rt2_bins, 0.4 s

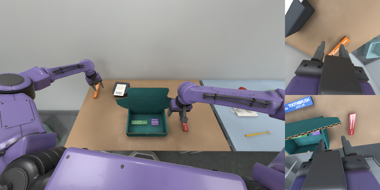R 380 -145 160, 0 1 -100, 14 -99 -1, 58. L 563 427 85, -1 0 -100, -66 75 0, 48. Base. Camera 122 9 674, 58 8 -81, 14 -99 0

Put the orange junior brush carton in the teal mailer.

0 179 72 140 128 128 128 98 146 161 109 127 129 58 125 128 128 128
